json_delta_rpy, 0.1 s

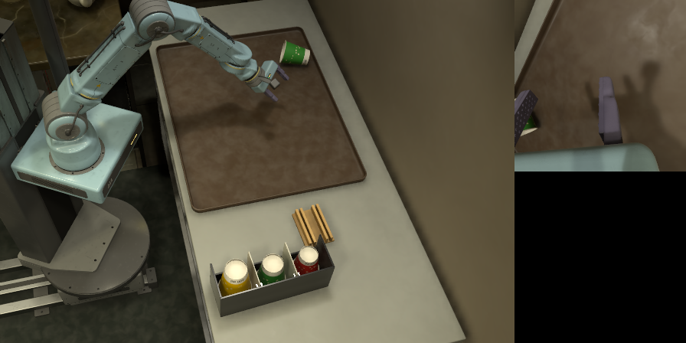R 590 336 965, 66 10 -75, -15 -95 -26, 72. Base. Camera 831 -904 2335, -12 56 -82, 96 29 5

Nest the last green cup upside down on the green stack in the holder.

{"arm": {"position": {"x": -2.6, "y": 28.6, "z": -2.6}, "rotation": {"roll": 2.3, "pitch": 1.4, "yaw": 2.9}}}
